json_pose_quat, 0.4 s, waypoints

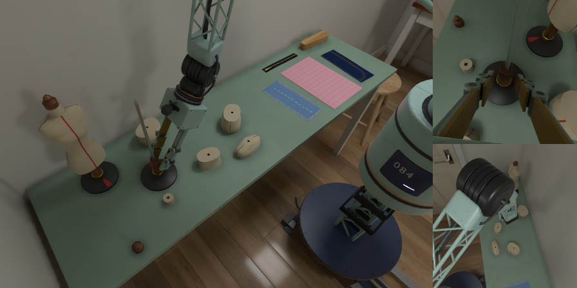R 648 -566 87, 56 0 -83, 0 -100 0, 49. Camera 838 -38 858, -39 -47 -80, -77 64 0
{"arm": {"position": [0.648, -0.566, 0.087], "rotation": [0.000, 0.956, 0.001, 0.293], "gripper": 0.049}}

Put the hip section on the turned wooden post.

{"arm": {"position": [0.560, -0.573, 0.117], "rotation": [-0.016, 0.955, 0.048, 0.293], "gripper": 0.094}}
